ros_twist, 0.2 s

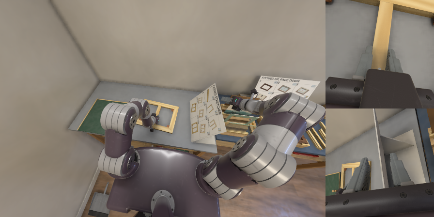R 529 -343 302, 67 40 -63, 5 -87 -50, 40. L 493 146 23, 70 -9 -71, -12 -99 0, 29. Base. Camera 12 9 882, 55 9 -83, 15 -99 0

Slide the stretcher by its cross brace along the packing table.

right_twist: {linear: {x: 0.000, y: 0.000, z: 0.000}, angular: {x: 0.00, y: 0.00, z: 0.00}}
right_gripper: {position: 0.040}
left_twist: {linear: {x: 0.129, y: -0.008, z: 0.002}, angular: {x: 0.00, y: 0.01, z: 0.11}}
left_gripper: {position: 0.000}
cmd_vel: {linear: {x: 0.000, y: 0.000}, angular: {z: 0.00}}
